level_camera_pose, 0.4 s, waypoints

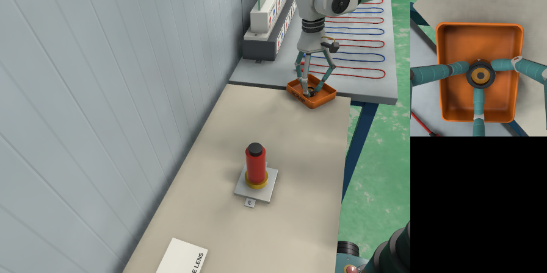R 258 595 749, 6 99 -9, -100 6 4, 33, tips 0 -20 199, 21 12 199, -20 12 199. Camera 614, -11 71 70, 99 15 0
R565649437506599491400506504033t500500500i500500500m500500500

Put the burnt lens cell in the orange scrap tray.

R565648437506599491400506504038t500497500i503502500m499501500
